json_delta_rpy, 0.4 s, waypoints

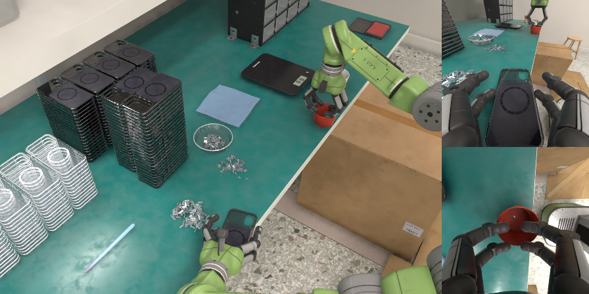R 539 -300 806, 0 0 -100, -100 0 0, 16, tips 18 -16 131, 18 16 131, -18 16 131, -18 -16 131. L 522 203 790, 27 -90 -34, -96 -28 0, 90, tips 18 53 147, 18 -53 147, -18 -43 147, -18 43 147. Camera 209 693 1653, 41 -57 -71, -82 -58 -1

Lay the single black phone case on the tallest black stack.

{"right": {"position": {"x": -1.0, "y": -1.3, "z": 27.3}, "grip": 0.42, "thumb": {"thumb_x": 0.0, "thumb_y": -19.8, "thumb_z": 5.5}, "index": {"index_x": 0.0, "index_y": 21.5, "index_z": 7.0}, "middle": {"middle_x": 0.0, "middle_y": 22.0, "middle_z": 7.0}, "ring": {"ring_x": 0.0, "ring_y": -22.0, "ring_z": 7.0}}, "left": {"position": {"x": 10.2, "y": -1.7, "z": 36.6}, "rotation": {"roll": 0.1, "pitch": 0.0, "yaw": 3.5}, "grip": 0.72, "thumb": {"thumb_x": 0.0, "thumb_y": -0.1, "thumb_z": 0.0}, "index": {"index_x": 0.0, "index_y": -0.4, "index_z": 0.0}, "middle": {"middle_x": 0.0, "middle_y": 19.6, "middle_z": -2.1}, "ring": {"ring_x": 0.0, "ring_y": -19.6, "ring_z": -2.1}}}
